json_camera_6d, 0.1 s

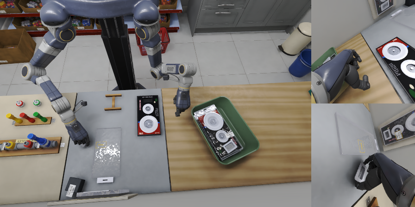R -404 200 936, -23 63 74, 74 61 -29, 44, tips 15 7 124, 15 88 125, 6 44 73, -10 40 65, -21 39 59. L 109 31 943, -18 47 86, -5 -88 47, 31, tips 16 -15 107, 16 -78 107, 6 -44 74, -9 -40 66, -21 -39 59. Base. Camera 951, 2 -45 -89
{"right": {"position": [-0.404, 0.200, 0.936], "rotation": [0.633, -0.484, 0.604, 0.740, 0.607, -0.289], "gripper": 0.044, "thumb": [0.015, 0.007, 0.124], "index": [0.015, 0.088, 0.125], "middle": [0.006, 0.044, 0.073], "ring": [-0.010, 0.040, 0.065], "little": [-0.021, 0.039, 0.059]}, "left": {"position": [0.109, 0.031, 0.943], "rotation": [-0.982, -0.038, -0.186, -0.055, -0.882, 0.468], "gripper": 0.031, "thumb": [0.016, -0.015, 0.107], "index": [0.016, -0.078, 0.107], "middle": [0.006, -0.044, 0.074], "ring": [-0.009, -0.040, 0.066], "little": [-0.021, -0.039, 0.059]}, "base": [0.000, 0.000, 0.000]}

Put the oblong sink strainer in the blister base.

{"right": {"position": [-0.404, 0.200, 0.936], "rotation": [0.633, -0.484, 0.604, 0.740, 0.607, -0.289], "gripper": 0.028, "thumb": [0.015, 0.010, 0.124], "index": [0.015, 0.086, 0.126], "middle": [0.006, 0.044, 0.071], "ring": [-0.010, 0.040, 0.063], "little": [-0.021, 0.039, 0.057]}, "left": {"position": [0.109, 0.031, 0.943], "rotation": [-0.982, -0.038, -0.186, -0.055, -0.882, 0.468], "gripper": 0.031, "thumb": [0.016, -0.015, 0.107], "index": [0.016, -0.078, 0.107], "middle": [0.006, -0.044, 0.074], "ring": [-0.010, -0.040, 0.066], "little": [-0.021, -0.039, 0.059]}, "base": [0.000, 0.000, 0.000]}
